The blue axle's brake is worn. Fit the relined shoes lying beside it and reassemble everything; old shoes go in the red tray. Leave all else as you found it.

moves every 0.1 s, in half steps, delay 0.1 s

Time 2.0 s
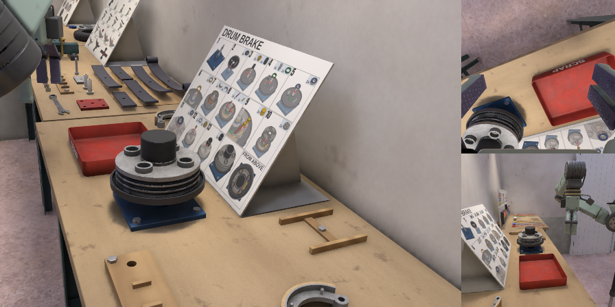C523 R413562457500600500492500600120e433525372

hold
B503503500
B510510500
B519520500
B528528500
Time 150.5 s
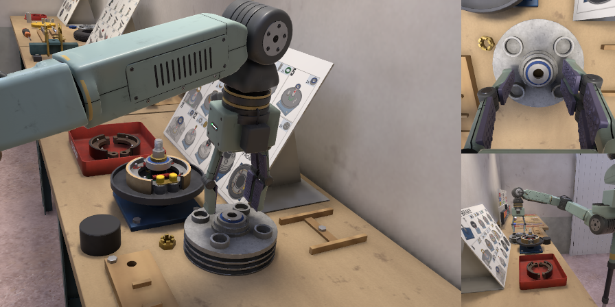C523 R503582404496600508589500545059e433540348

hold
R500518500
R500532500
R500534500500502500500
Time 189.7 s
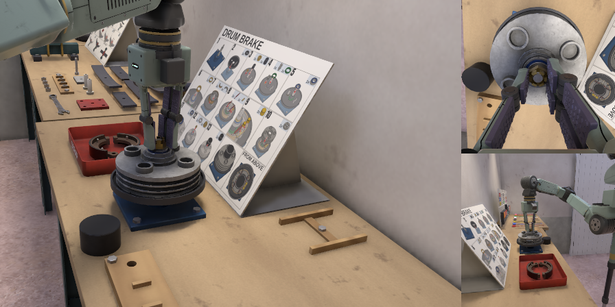C523 R471570431500600500583500556021e430524352

R500500500500622500500e503504499
R502500501500620500500e499496502
R502500501500620500500e499496502
R502500501500622500500e503506499
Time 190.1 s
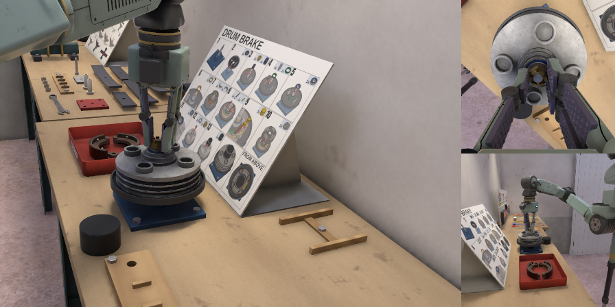C523 R471570431500600500596500471021e430524352

R502500501500624500500e498498499
R502500501500620500500e499496502
R502500501500622500500e503504499
R502500501500622500500e502502501
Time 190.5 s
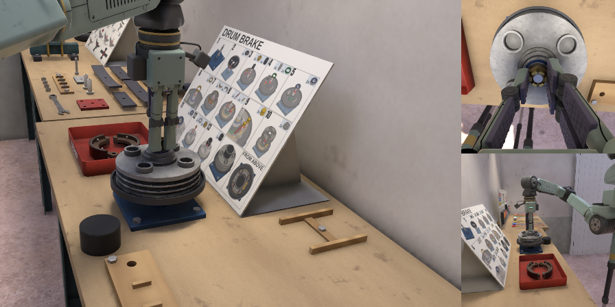C523 R471570431500600500540500408021e429524352

R502500501500620500500e502502501
R502500501500622500500e500500500
R502500501500622500500e498496499
R502500501500622500500e501502498
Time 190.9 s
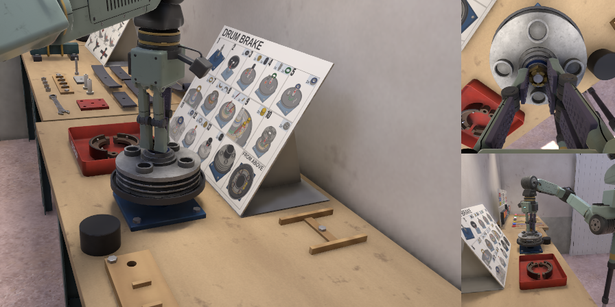C523 R471570431500600500466500406021e430524352

R502500501500622500500e494490501
R502500501500622500500e494492501
R502500501500616500500e491482504
R502500501500576500500
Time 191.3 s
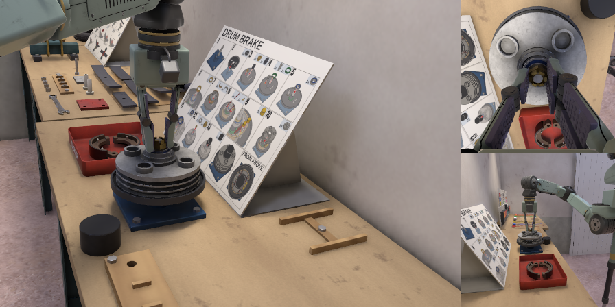C523 R471570431500600500403500477021e429523352

R502500501500536500510
R502500501500510500508
hold
hold
